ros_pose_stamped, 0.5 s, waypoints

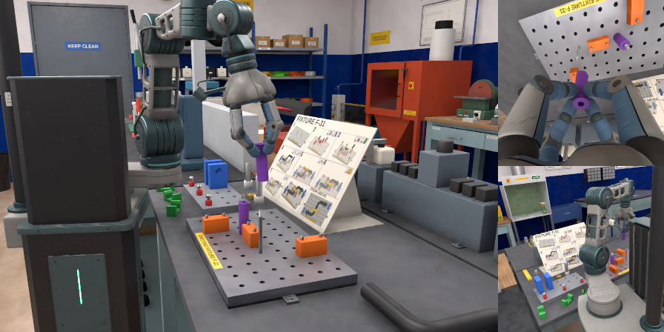R -263 -408 252, -5 -21 -98, 69 -71 12, 17, tips 0 -18 156, 19 0 156, 0 18 156, -17 0 156. Base. Camera -1099 -313 401, 97 -8 -22, -9 -100 -1
pose: {position: {x: -0.2627, y: -0.4079, z: 0.2523}, orientation: {x: 0.923, y: 0.369, z: -0.062, w: 0.089}}
gripper: {position: 0.0167}
thumb: {thumb_x: 0.0000, thumb_y: -0.0181, thumb_z: 0.1558}
index: {index_x: 0.0186, index_y: 0.0000, index_z: 0.1562}
middle: {middle_x: 0.0000, middle_y: 0.0176, middle_z: 0.1564}
ring: {ring_x: -0.0174, ring_y: 0.0000, ring_z: 0.1562}
base: {forward: 0.0000, left: 0.0000, turn_left: 0.000}

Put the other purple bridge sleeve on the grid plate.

pose: {position: {x: -0.2774, y: -0.4052, z: 0.1983}, orientation: {x: 0.923, y: 0.368, z: -0.066, w: 0.087}}
gripper: {position: 0.0020}
thumb: {thumb_x: 0.0000, thumb_y: -0.0069, thumb_z: 0.1499}
index: {index_x: -0.0014, index_y: -0.0020, index_z: 0.1452}
middle: {middle_x: 0.0010, middle_y: -0.0032, middle_z: 0.1446}
ring: {ring_x: 0.0006, ring_y: -0.0020, ring_z: 0.1462}
base: {forward: 0.0004, left: 0.0000, turn_left: 0.000}
